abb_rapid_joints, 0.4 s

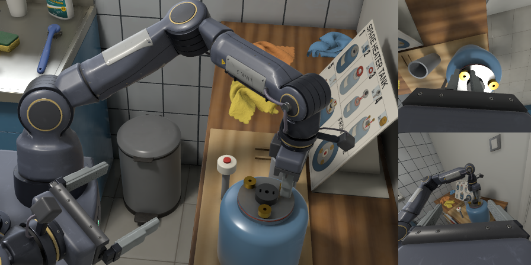R joints 5 -34 -12 143 67 56 81, 299 -138 1173, 63 77 -14, 74 -64 -21, 110. L joints 13 60 61 69 115 -92 28, 568 100 980, 0 1 -100, -29 -96 -1, 25. Torso joints 504. Base. Camera 448 -664 1773, -6 75 -66, 100 10 2
T_ROB_R: MoveAbsJ [5.2,-34.3,-12.3,142.9,67.2,55.7,80.6], vmax, fine, tool0;
T_ROB_R: g_MoveTo 110.0;
T_ROB_L: MoveAbsJ [12.6,60.0,61.0,68.6,114.6,-92.3,28.2], vmax, fine, tool0;
T_ROB_L: g_MoveTo 24.6;
Set_torso [503.9];
Set_base [0.0,0.0,0.0];

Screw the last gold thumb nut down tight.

T_ROB_L: MoveAbsJ [12.2,59.4,59.6,68.4,115.7,-91.7,37.4], vmax, fine, tool0;
T_ROB_L: g_MoveTo 39.6;
Set_base [-0.1,0.0,0.0];
